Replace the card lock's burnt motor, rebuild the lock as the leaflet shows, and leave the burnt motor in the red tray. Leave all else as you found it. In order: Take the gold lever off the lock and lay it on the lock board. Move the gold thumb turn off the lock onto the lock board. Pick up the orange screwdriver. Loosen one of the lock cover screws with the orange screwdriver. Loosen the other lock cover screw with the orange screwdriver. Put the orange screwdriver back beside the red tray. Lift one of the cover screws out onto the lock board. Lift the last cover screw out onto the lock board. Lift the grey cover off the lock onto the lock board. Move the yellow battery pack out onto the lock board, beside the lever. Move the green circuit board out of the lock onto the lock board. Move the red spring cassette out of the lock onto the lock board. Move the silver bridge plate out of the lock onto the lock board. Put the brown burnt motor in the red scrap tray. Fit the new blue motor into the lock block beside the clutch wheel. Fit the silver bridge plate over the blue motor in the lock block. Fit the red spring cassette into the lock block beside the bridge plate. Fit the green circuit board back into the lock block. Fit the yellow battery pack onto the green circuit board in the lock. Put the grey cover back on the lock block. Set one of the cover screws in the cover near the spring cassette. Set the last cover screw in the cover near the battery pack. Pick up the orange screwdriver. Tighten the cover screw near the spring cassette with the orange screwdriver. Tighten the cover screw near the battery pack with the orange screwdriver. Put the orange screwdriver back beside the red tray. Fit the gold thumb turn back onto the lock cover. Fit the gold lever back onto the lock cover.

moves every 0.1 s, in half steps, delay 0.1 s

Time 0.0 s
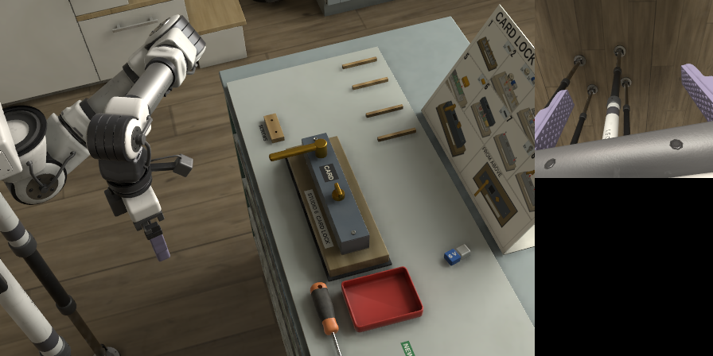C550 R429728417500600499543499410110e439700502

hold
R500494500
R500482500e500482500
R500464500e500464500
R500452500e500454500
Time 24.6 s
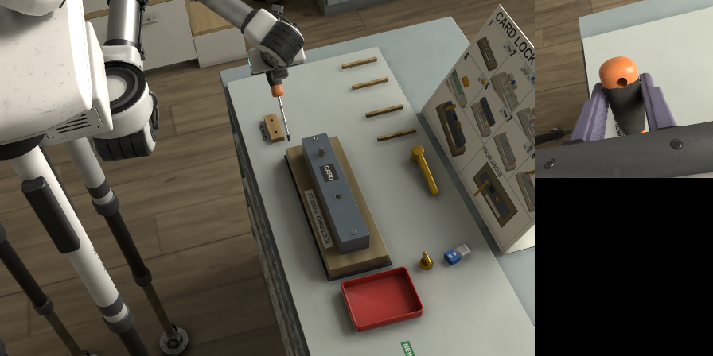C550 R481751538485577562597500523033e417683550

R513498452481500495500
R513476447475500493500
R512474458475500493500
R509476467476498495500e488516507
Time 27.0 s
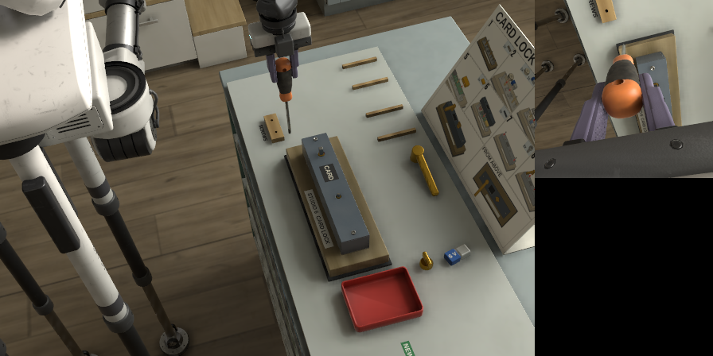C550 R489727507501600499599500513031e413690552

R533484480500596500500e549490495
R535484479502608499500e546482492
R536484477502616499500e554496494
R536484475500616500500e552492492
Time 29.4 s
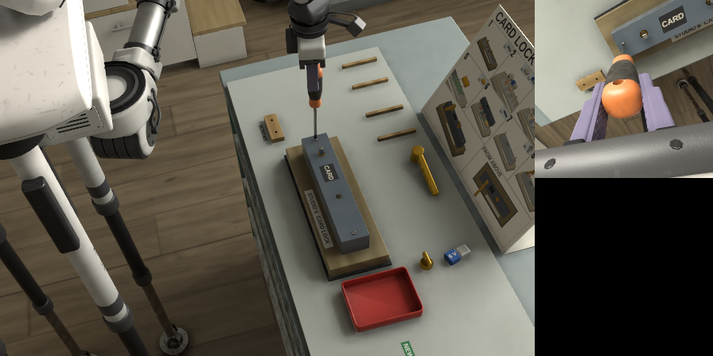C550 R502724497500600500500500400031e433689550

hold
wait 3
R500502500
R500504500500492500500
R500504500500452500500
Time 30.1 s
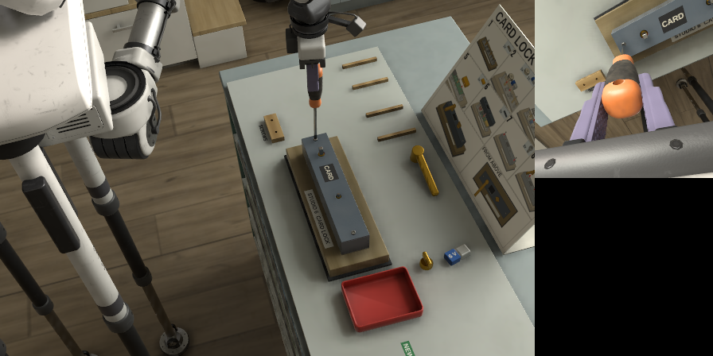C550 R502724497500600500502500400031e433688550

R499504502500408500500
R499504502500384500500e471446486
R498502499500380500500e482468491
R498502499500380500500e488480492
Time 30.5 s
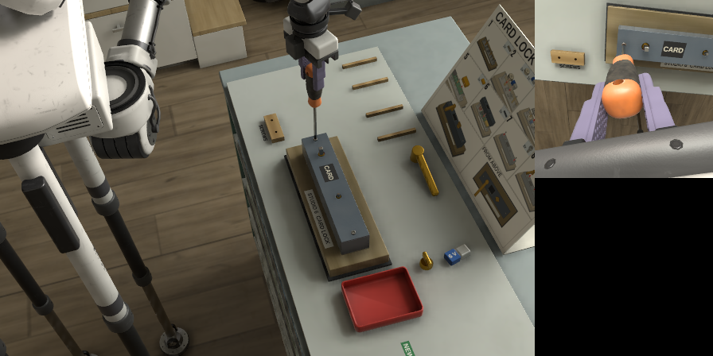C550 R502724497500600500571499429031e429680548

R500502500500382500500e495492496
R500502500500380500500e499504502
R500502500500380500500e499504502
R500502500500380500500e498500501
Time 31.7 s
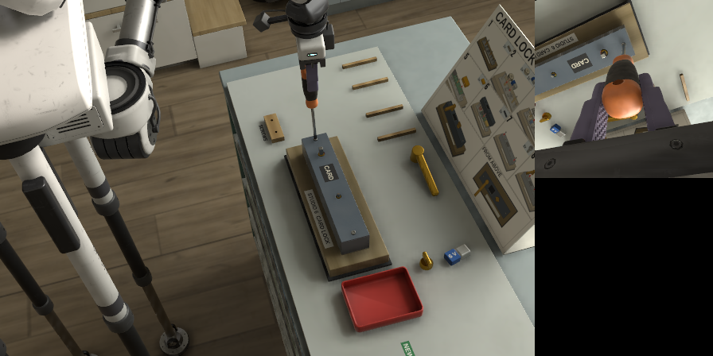C550 R502724496501600500472500596031e428679547

R500502500500382500500e499496498
R500502500500382500500e499496498
R501502498500380500500e502502501
R501502498500380500500e502498499
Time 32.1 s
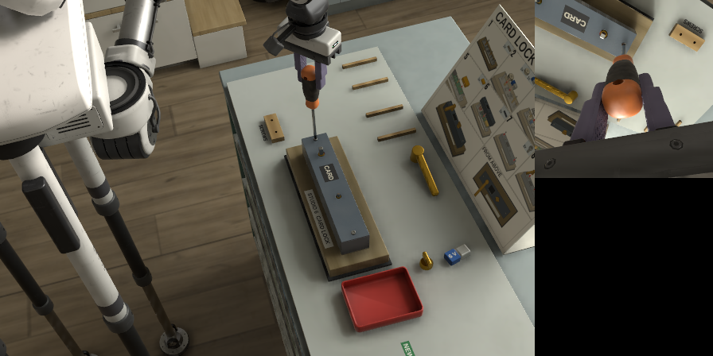C550 R502724496501600500408500540031e428679547

R502502501500388500500e504504501
R502502501500428500500
hold
R500502500500496500500
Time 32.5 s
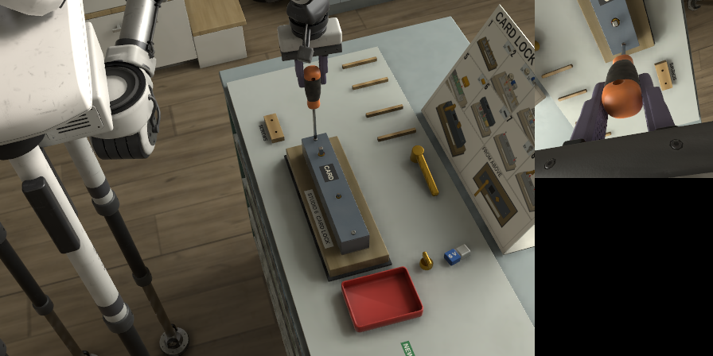C550 R502724496500600500401500487031e428679547

hold
hold
R500494500e504504501
R500488500500510500500
R500488500500550500500
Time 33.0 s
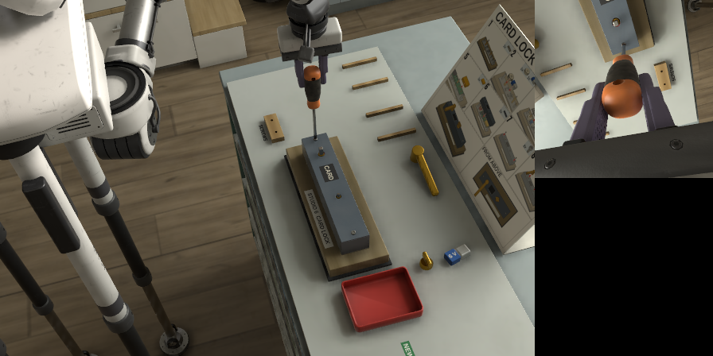C550 R502723496500600500401500488031e429679547

R501494498500594500500
R501498498500614500500
R500500500499618502500e514530508
R499500502499620502500e501504502
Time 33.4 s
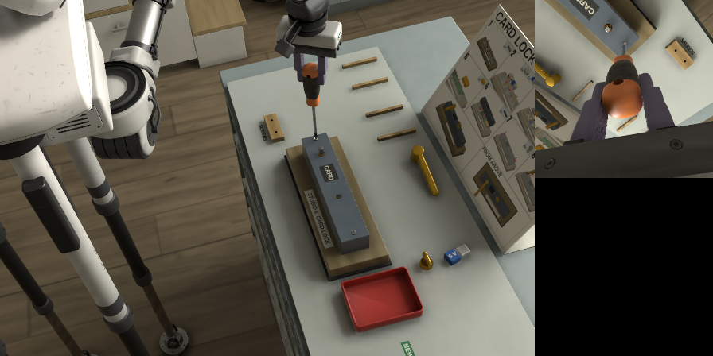C550 R502722496501600500415501552031e433687550

R499500502500620500500e496498501
R500500500500618500500e496498501
R500500500500618500500e496496499
R500500500500618500500e499504502
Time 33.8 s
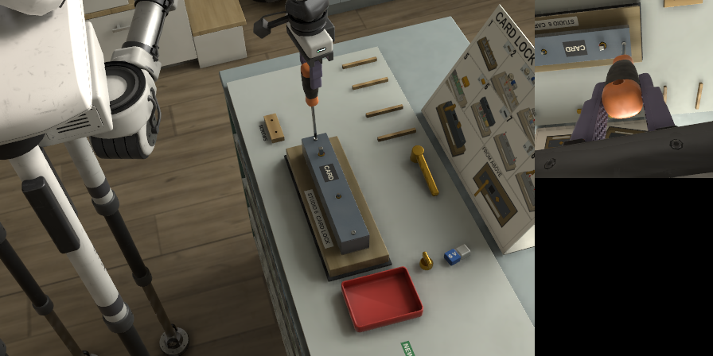C550 R502722496501600500486500599031e432687549

R499500502498620499500e499506502
R499500502499620502500e498498499
R499500502499620502500e501496498
R500498500500620500500e500500500
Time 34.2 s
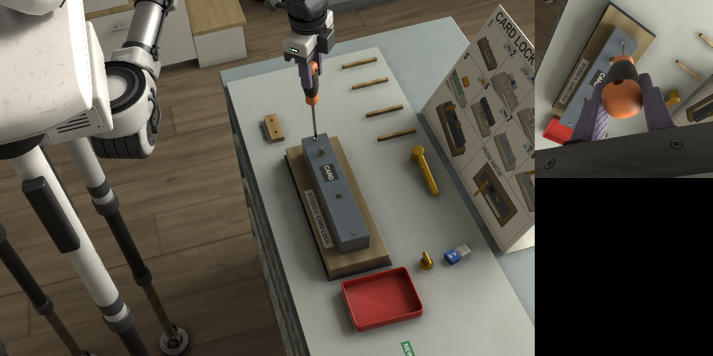C550 R502722497500600500567500574031e432687550

R502498501500618500500e502500501
R502500501500618500500e504502499
R501500498499620502500e502498499
R501500498499620502500e499492498
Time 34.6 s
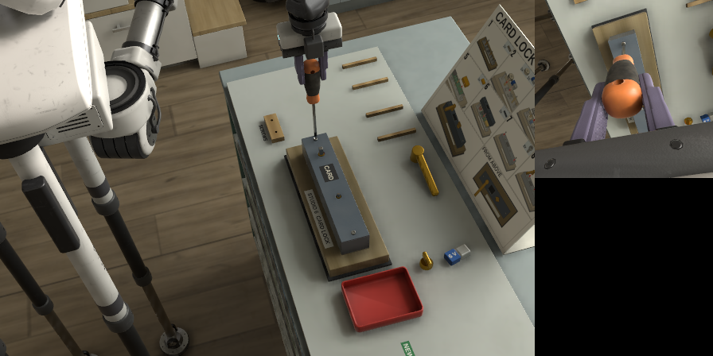C550 R502722497501600499600499496031e432687550

R500500500500620500500e504506501
R500500500500620500500e502502501
R500500500499620502500e501494498
R500498500499618502500e501494498
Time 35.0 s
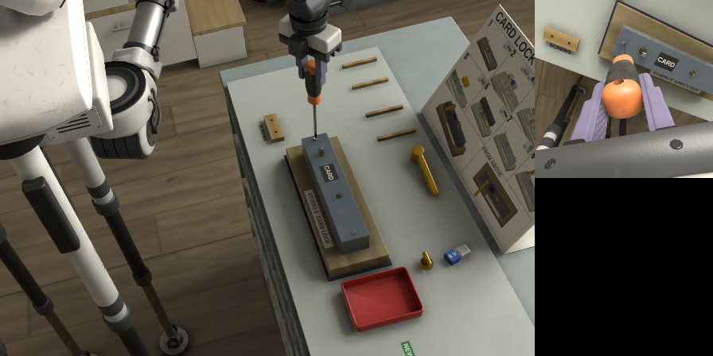C550 R502722497500600500560500420031e433687549

R501500498500610500500e499494498
R500508500500570500500e496496499
R500514500500520500500e496498501
R500510500500456500500e488482497
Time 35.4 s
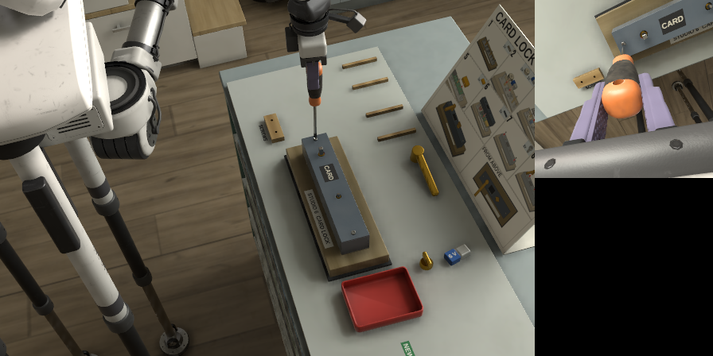C550 R502724497499600500501500400031e432686549

R500504500500408500500e485474494
R499502502500384500500
R499502502500380500500e484472491
R499502502500380500500e489484495
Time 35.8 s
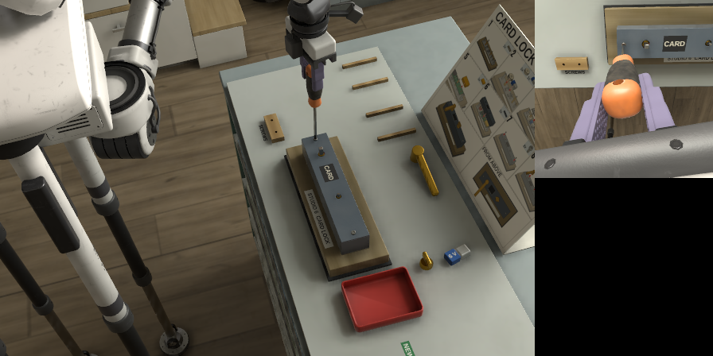C550 R502724497500600499562500422031e428680547

R498502499500380500500e496496499
R498502499500380500500e501506502
R500502500500380500500e499504502
R500502500500380500500e498500499
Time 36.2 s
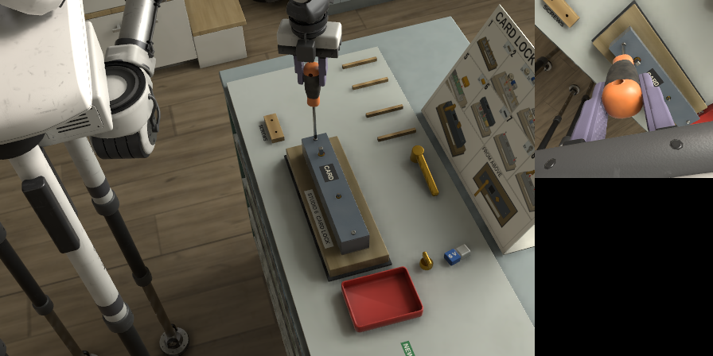C550 R502724497501600500600499498031e428679547

R500502500500380500500e501506502
R498502499500380500500e501506502
R498502499500380500500e498500499
R499502498500380500500e500502500
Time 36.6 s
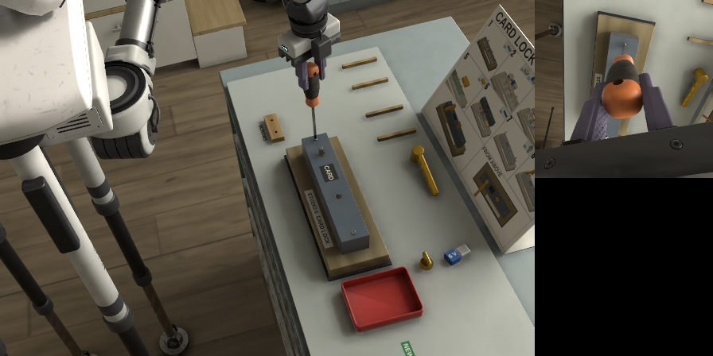C550 R502724497501600500565500576031e428679547

R501502498500382500500e503506503
R501502498500382500500e502500501
R500502500500380500500e502502501
R500502500500380500500e500500500
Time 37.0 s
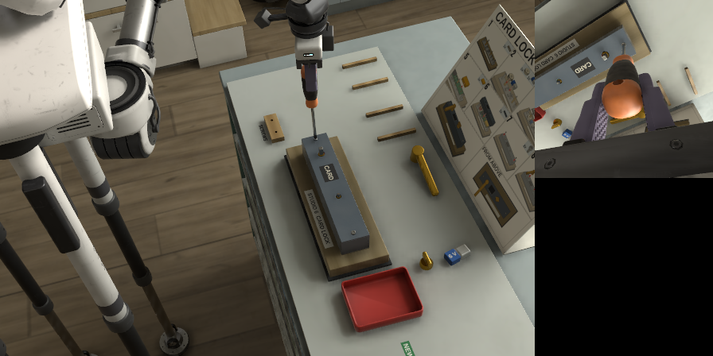C550 R502724496501600500483500599031e428680547

R500502500500380500500e499492498
R501502498500380500500e502498499
R501502498500380500500e504504501
R500502500500380500500e502500499
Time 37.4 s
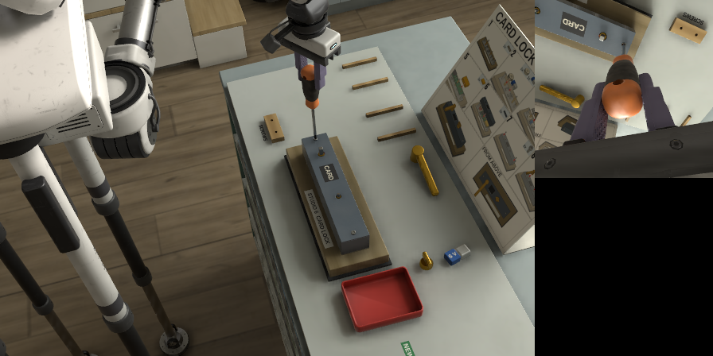C550 R502724496501600500413500549031e428679547

R502502501500388500500e497490495
R500502500500430500500
R500502500500474500500
hold
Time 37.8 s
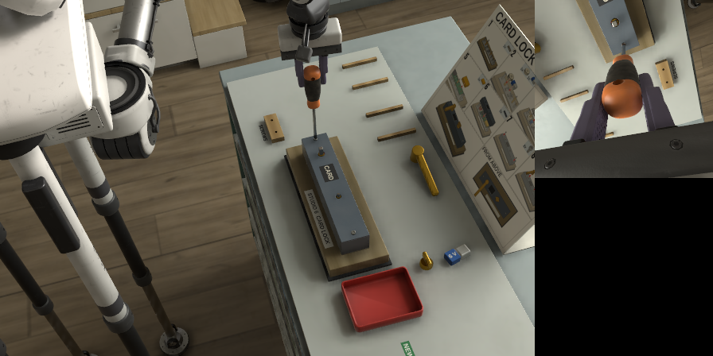C550 R502724496500600500401500488031e427677546

hold
R500494500
R500488500500508500500
R500488500499550502500
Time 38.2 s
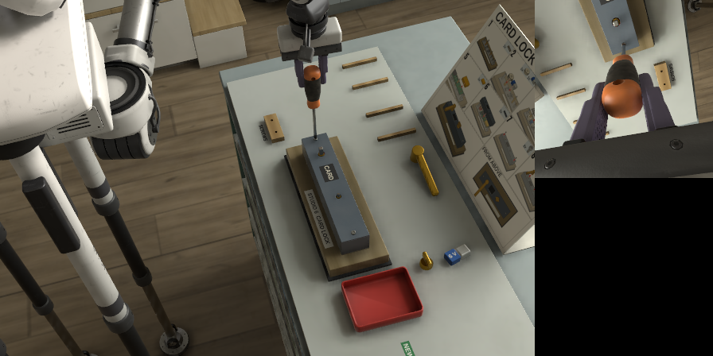C550 R502723496500600500401500488031e427677546

R501494498500594500500
R502500499500616500500e530562521
R500500500500620500500e521544514
R498500501499618502500e509520507
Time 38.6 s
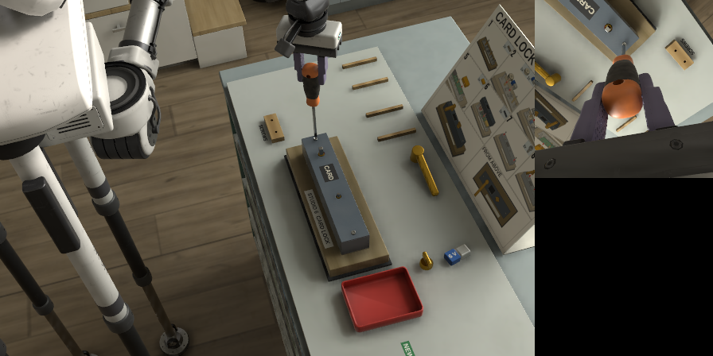C550 R502722496500600500415500552031e432687549

R498498499500618500500e498500501
R500500500500620500500e494494498
R499500502500620500500e498504501
R499500502499618502500e499504502
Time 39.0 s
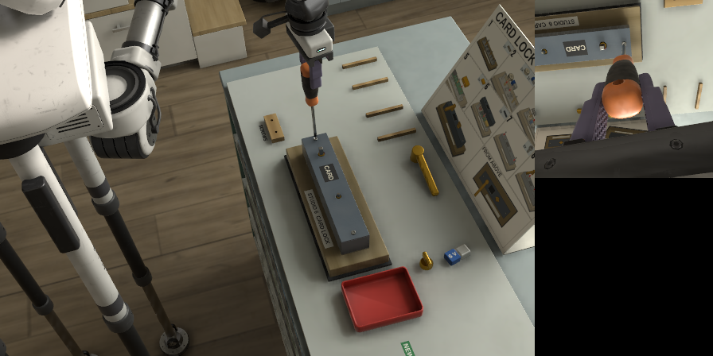C550 R502722496501600500486500599031e432687550

R500500500499618502500e498496499
R502500501499620502500e500498500
R502498501498620499500e500500500
R502498501498620499500e499504502
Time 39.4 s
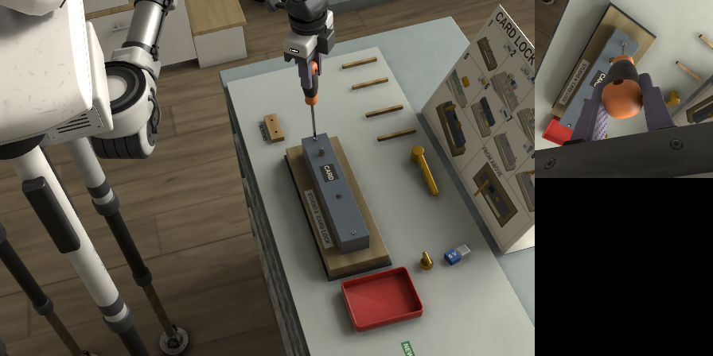C550 R502722497500600500567500574031e432687550

R500500500500620500500e504506501
R500500500500620500500e502500499
R500500500499618502500e499492498
R500500500499618502500e502498499
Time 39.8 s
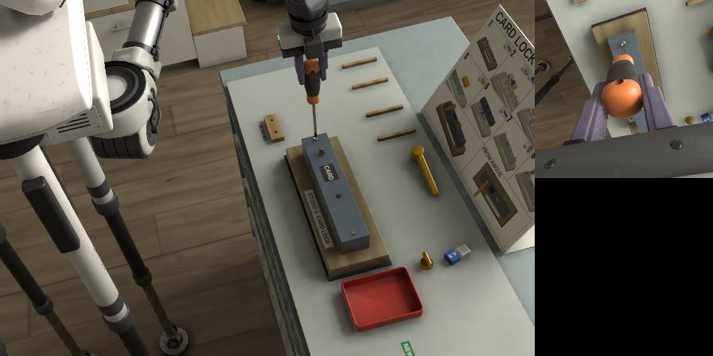C550 R502722497501600499600499506031e432688550

R502500501500620500500e502498499
R502500501500620500500e500498500
R500498500500620500500e502502501
R501498498500620500500e501496498
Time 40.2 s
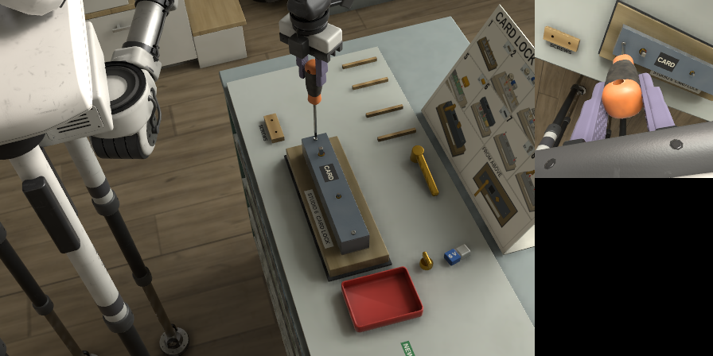C550 R502722497500600499560500420031e433687550

R501502498500610500500e506508502
R500508500500570500500
R500514500500518500500
R500510500500456500500
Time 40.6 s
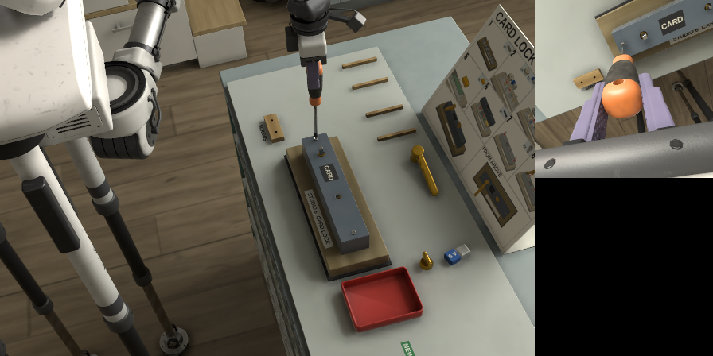C550 R502723497500600500501500400031e434689550

R500504500500408500500
R498502501500384500500
R498502501500380500500
R500502500500380500500e488476492
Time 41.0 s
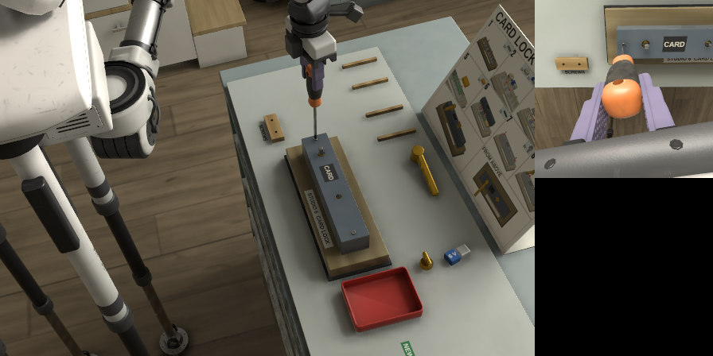C550 R502724497500600500553500415031e430683549

R500502500500380500500e497494497
R500502500500380500500e498500499
R500502500500380500500e501506502
R498502499500382500500e501506502
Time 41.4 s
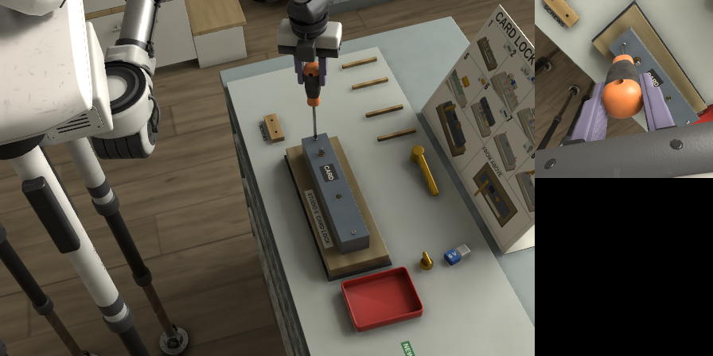C550 R502724497500600500600500499031e428680547

R498502499500382500500e498500501
R498502499500380500500e499504502
R500502500500380500500e503508503
R500502500500380500500e500500500
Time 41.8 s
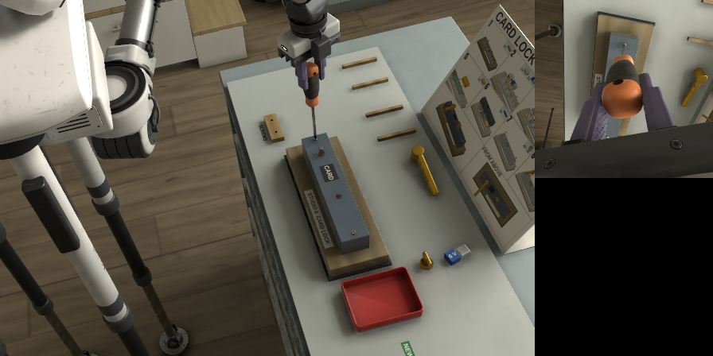C550 R502724497501600500565500576031e428680548

R500502500500380500500e500500500
R501502498500380500500e498498499
R501502498500382500500e497492497
R501502498500380500500e500498500
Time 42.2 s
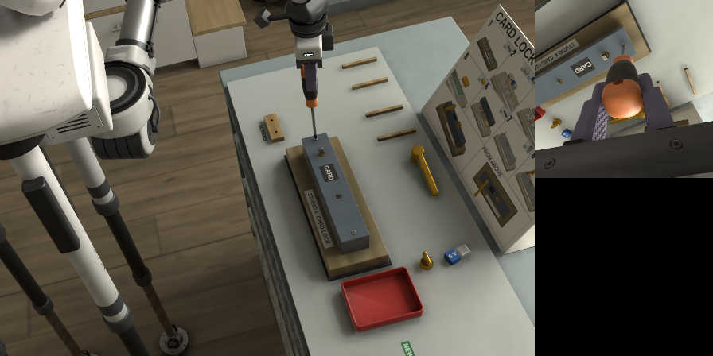C550 R502724496500600500483500598031e428679547

R501502498501380498500e503506503
R500502500500380500500e502502501
R502502501500380500500e502502501
R502502501500380500500e502502501
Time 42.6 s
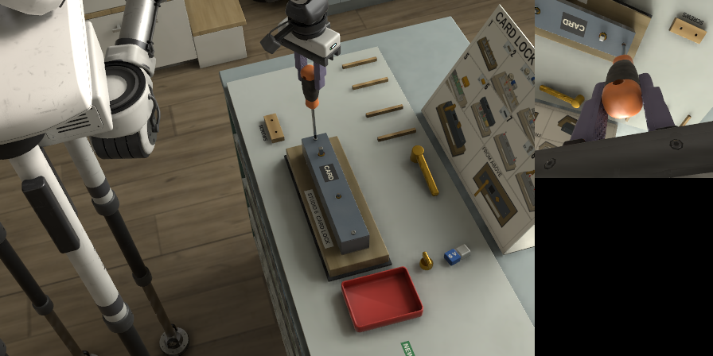C550 R502724496500600500413500549031e428679547

R502502501500390500500e505510504
R500502500500430500500
R500502500502474501500e503506503
hold
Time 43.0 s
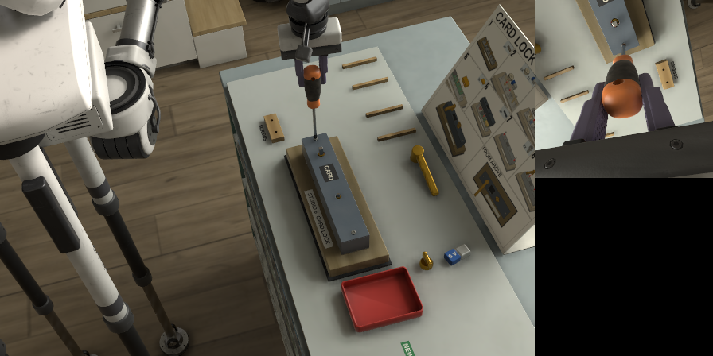C550 R502724496500600500401500488031e429680547

R500502500500500500500
hold
hold
R502494501
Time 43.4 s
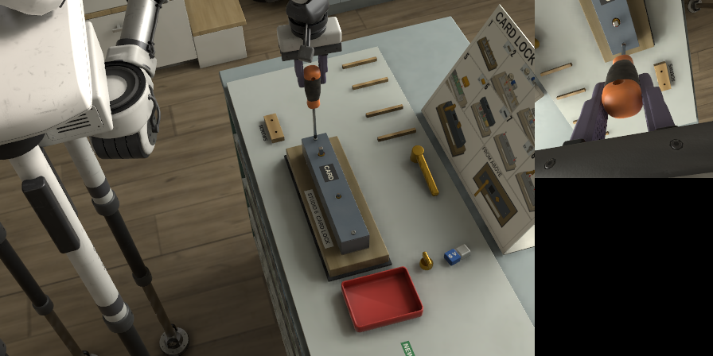C550 R502724496501600500401501487031e429680548

R502488501500510500500
R500488500500550500500
R498494499500594500500
R500498500500616500500e522540510
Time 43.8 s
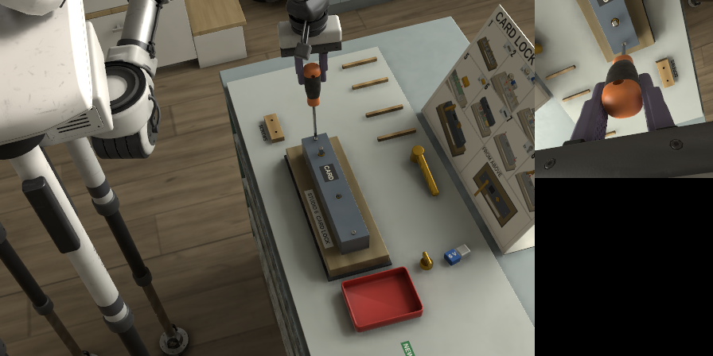C550 R502722496500600500400500502031e430682548

R500500500500618500500e513524506
R500500500500618500500e502504501
R498500499500618500500e494492498
R499500502500620500500e500502500
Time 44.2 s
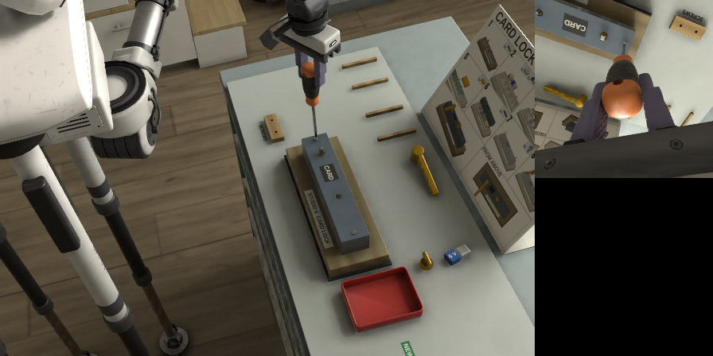C550 R502722496501600500445500583031e432687549

R499500502500620500500e500502500
R500500500499620502500e500500500
R500498500499618502500e502502501
R502498501500618500500e498498499
